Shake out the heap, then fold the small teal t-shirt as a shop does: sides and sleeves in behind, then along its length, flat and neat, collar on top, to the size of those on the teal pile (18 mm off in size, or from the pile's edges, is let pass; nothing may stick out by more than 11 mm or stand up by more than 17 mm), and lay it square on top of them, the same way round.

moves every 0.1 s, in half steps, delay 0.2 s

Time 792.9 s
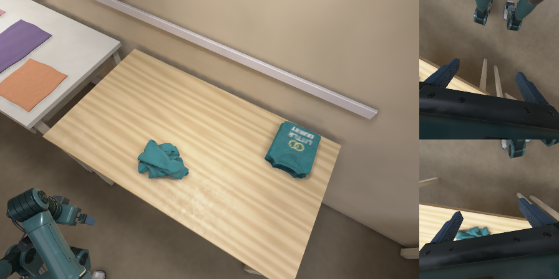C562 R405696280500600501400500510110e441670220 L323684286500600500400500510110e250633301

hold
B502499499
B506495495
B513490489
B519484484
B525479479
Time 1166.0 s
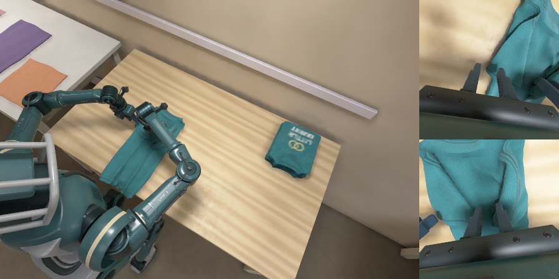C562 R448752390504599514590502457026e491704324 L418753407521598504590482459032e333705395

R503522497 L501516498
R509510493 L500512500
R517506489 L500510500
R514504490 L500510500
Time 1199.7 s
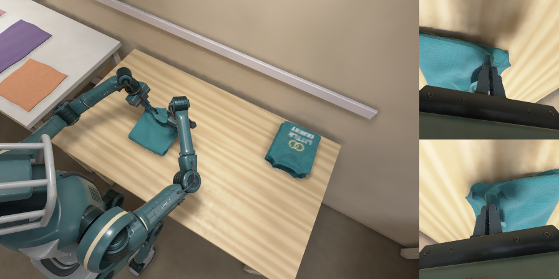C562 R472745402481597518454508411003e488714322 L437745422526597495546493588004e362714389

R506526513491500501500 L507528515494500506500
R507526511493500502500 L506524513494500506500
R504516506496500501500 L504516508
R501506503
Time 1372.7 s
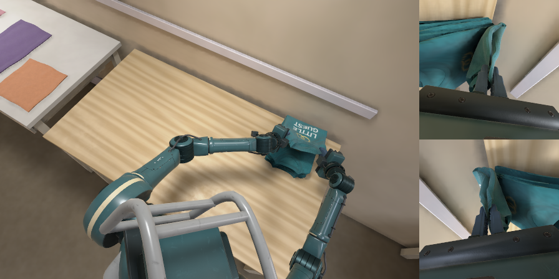C562 R629723358508556582473581448007e590711250 L597724378565555552527419552008e486693342

hold
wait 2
R506490508 L506488508
R509478518 L509476516
R509470522 L510470520497500501500
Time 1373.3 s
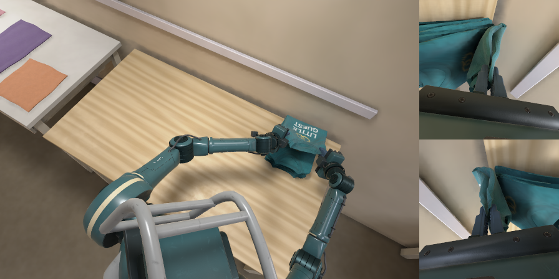C562 R629723358508556582473581448007e590711250 L597724378565555552527419552008e486692342

R510470520497500501500 L510472519
R510470520 L510472519
R510472520 L510474519
R509476518 L510476520
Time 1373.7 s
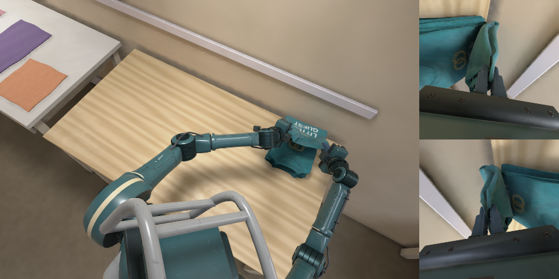C562 R631717363508557582472580447007e592705256 L599718383565556551528420553008e489688343

R507480515503500499500 L509480518501500498500
R507482515 L509480516503500499500
R509482518503500499500 L507482515504500499500
R509482518503500497500 L507482517
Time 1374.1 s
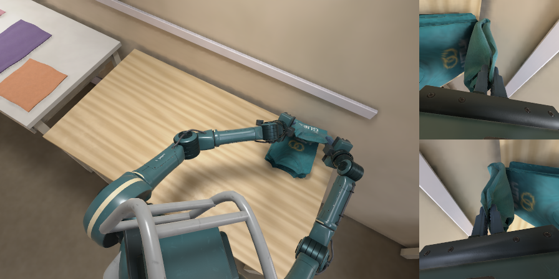C562 R633713367508556582473581448007e593701259 L601713387565556551527419553008e492684343

R507484515503500497500 L507482517503500497500
R507482515503500499500 L509482516503500497500
R507480517504500499500 L509482516503500497500
R507480517505500498500 L507480517505500498500
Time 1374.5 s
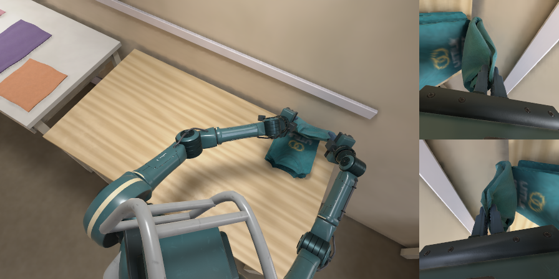C562 R635709370509554583474582449007e593697263 L603709390566553553526418551008e494682342

R507478515508500496500 L504478518508500496500
R507476515508500494500 L507476517508500494500
R507476515508500494500 L507476515508500494500
R507476517508500494500 L507476515510500497500
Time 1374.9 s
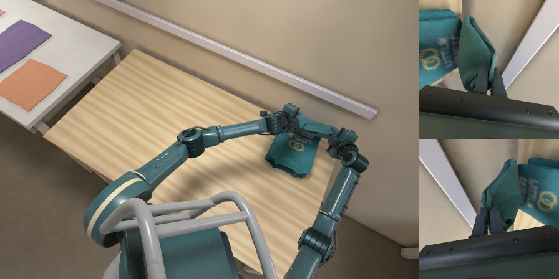C562 R636705374509551585475584452007e594695265 L604706393567551554525416548008e495680342

R507476517508500496500 L507476515510500497500
R502484511508500496500 L504484512508500496500
R501488509 L501490509506500496500
R500494506505500498500 L497494508
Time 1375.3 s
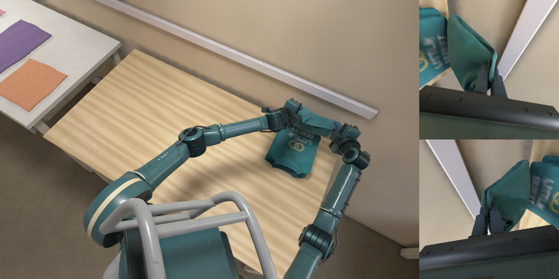C562 R638700378511545589478588458007e593692267 L606700397568544558522412542008e497678342

R500492506505500498500 L497494508503500497500
R499502504 L498500506
R499506502 L501506503
R500508500 L502508501
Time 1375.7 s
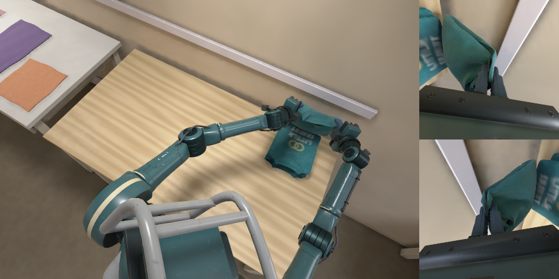C562 R638698379512542590480590461007e593692267 L605699399569542559521410539008e496678342

R502508501 L501508498
R502510501 L500510500
R500508500 L499510502
R498508499 L500508500
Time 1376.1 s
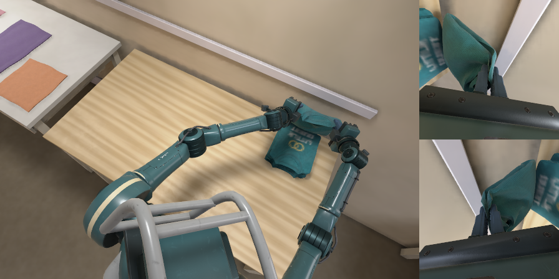C562 R638700379512542590480590461007e593692268 L605701399570541559520410539008e496679342

R499508497 L499506497
R499508497 L499506497500500500500
R499508497498500499500 L499508497
R499508497497500501500 L499508497499500502500e499496502
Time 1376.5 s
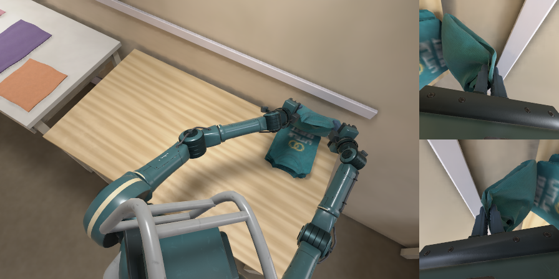C562 R638702379512542590480590461007e592693267 L605702399570541559520410539008e496680341

R499508496 L497508497497500501500
R496508492497500501500 L496506494496500501500
R493506489495500502500e494510498 L494506487495500502500
R494504487492500504500 L494506487494500504500
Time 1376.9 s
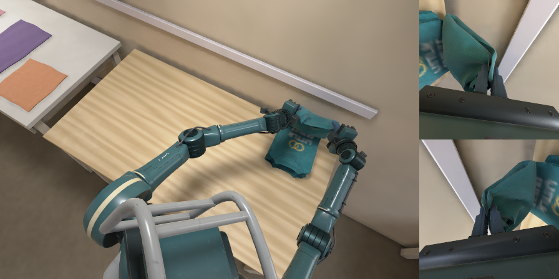C562 R637704378511543589479589459007e592694266 L605704398569543558521411541008e496680342

R494506487492500504500 L494506487494500504500
R494508487492500504500 L494508487492500504500
R492508487494500504500 L492508487492500504500
R492506487495500502500 L492508487494500504500
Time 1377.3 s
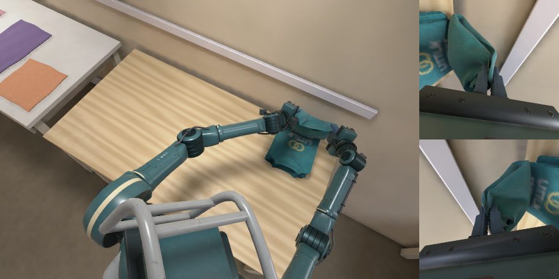C562 R636705376510548587477586455007e592695266 L604705395568547556523414544008e494680343

R493510485495500502500 L493508485495500502500
R493508485495500502500 L493510485495500502500
R491510484494500504500 L491510484495500502500
R491508484495500502500 L491508484495500502500
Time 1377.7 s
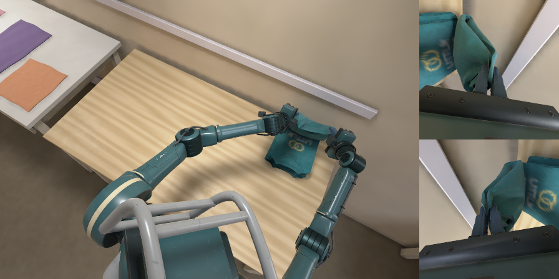C562 R635707372510552585475584451007e592698263 L602707392567552554525416549008e493682343

R491510484495500502500 L491508484495500502500
R493512485495498502500 L493510485495500502500
R493514485 L493514485
R493512485497500501500 L493514483497500501500
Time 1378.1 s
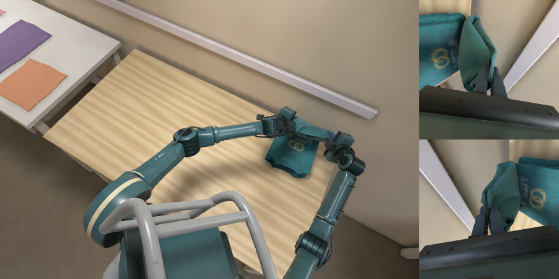C562 R632709369509556583473581448007e592700261 L600709389566555552527419552008e491683344

R491514484 L491514484497500501500
R491514484497500501500 L491514484497500501500
R493514483 L491516484497500501500
R493514483497500501500 L493514483497500501500
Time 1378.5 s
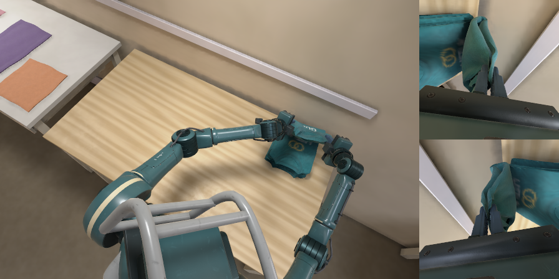C562 R631712365508557582472580446007e592703258 L598712385565556551528420553008e488686344

R493514485 L493514483
R492516487 L492516487
R494516487 L494516487
R496516488502500501500 L495516490
